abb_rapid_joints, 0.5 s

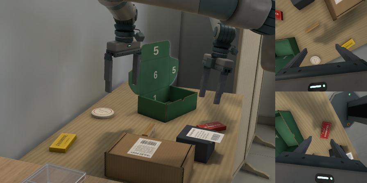R joints 97 7 -119 137 -118 62 -112, 347 25 130, 6 16 -98, -93 37 0, 83. L joints 110 55 -124 117 -89 68 -122, 548 320 201, 4 -1 -100, 2 100 -1, 128. Torso joints 765. Base. Camera -294 1218 573, 62 -72 -31, -75 -66 3
T_ROB_R: MoveAbsJ [96.7,7.3,-119.4,136.9,-117.5,62.0,-111.9], vmax, fine, tool0;
T_ROB_R: g_MoveTo 83.4;
T_ROB_L: MoveAbsJ [110.5,54.6,-123.6,116.9,-89.4,68.1,-121.7], vmax, fine, tool0;
T_ROB_L: g_MoveTo 128.0;
Set_torso [765.3];
Set_base [0.0,0.0,0.0];

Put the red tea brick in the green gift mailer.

T_ROB_R: MoveAbsJ [96.8,7.5,-119.5,136.3,-117.1,61.4,-112.7], vmax, fine, tool0;
T_ROB_L: MoveAbsJ [110.3,54.3,-123.6,116.2,-89.2,68.0,-122.1], vmax, fine, tool0;
Set_base [-25.7,0.1,-0.6];
